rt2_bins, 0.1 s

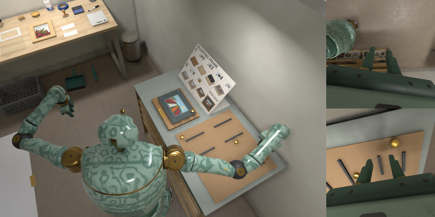R 207 -771 75, 1 2 -100, -88 -48 -2, 40. L 451 393 125, 1 -1 -100, 98 18 1, 28. Base. Camera -233 -202 1201, 55 1 -84, -2 -100 -2

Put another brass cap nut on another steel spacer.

0 123 121 126 128 128 132 162 128 128 128 128 128 128 191 128 128 128
